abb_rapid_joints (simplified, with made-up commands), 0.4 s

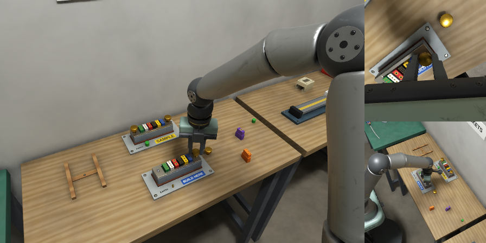R joints 21 26 24 110 -14 46 -137, 515 -12 76, 0 0 -100, -53 -85 0, 24. Torso joints 494. Camera 83 303 632, 66 -40 -64, -49 -87 3
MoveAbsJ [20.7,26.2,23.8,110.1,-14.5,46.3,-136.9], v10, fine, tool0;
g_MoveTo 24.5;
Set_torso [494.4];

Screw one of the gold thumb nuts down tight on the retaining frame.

MoveAbsJ [9.9,24.8,10.5,110.0,-6.5,45.7,-91.8], v150, fine, tool0;
g_MoveTo 0.0;
